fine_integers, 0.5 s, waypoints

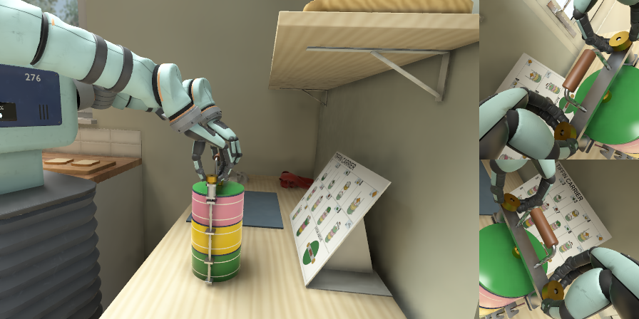R 495 126 1117, 0 -1 -100, 76 65 -1, 19, tips 13 26 104, 20 57 105, 5 58 105. L 455 266 1117, -1 0 -100, -100 0 1, 18, tips 14 -25 104, 19 -56 104, 5 -56 104. Base. Camera 768 -348 1259, -39 90 -19, 91 41 4
49537,12610,111736,-13109,-28532,112,1919,1254,2553,10377,1997,5696,10519,522,5767,10502,45463,26593,111731,22184,-22147,-199,1826,1444,-2500,10353,1945,-5568,10446,545,-5603,10433,0,0,0

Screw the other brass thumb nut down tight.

49617,12752,111849,-21962,-22464,-35,539,1270,2577,10287,2000,5730,10472,555,5817,10453,45573,26760,111758,13349,-28442,57,504,1490,-2441,10366,1927,-5665,10494,571,-5671,10437,-1,12,-2
